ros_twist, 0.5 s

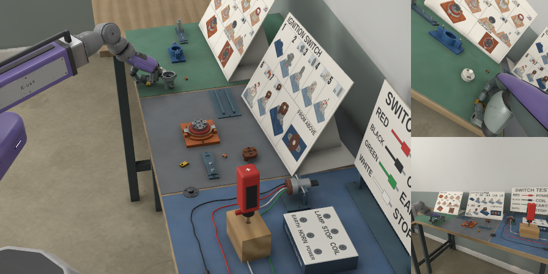R 458 453 0, 0 1 -100, 95 30 0, 0, tips 18 37 104, 20 57 103, 6 33 80, -8 30 72, -17 30 63. Base. Camera 1029 -1370 1153, -17 79 -58, 98 19 -3

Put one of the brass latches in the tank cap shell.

twist: {linear: {x: 0.010, y: -0.010, z: 0.051}, angular: {x: 0.00, y: 0.00, z: 0.00}}
gripper: {position: 0.000}
thumb: {thumb_x: 0.000, thumb_y: 0.000, thumb_z: 0.000}
index: {index_x: 0.000, index_y: 0.000, index_z: 0.000}
middle: {middle_x: 0.001, middle_y: 0.001, middle_z: -0.008}
ring: {ring_x: 0.001, ring_y: -0.003, ring_z: -0.010}
little: {little_x: -0.001, little_y: 0.001, little_z: -0.006}
cmd_vel: {linear: {x: 0.000, y: 0.000}, angular: {z: 0.000}}
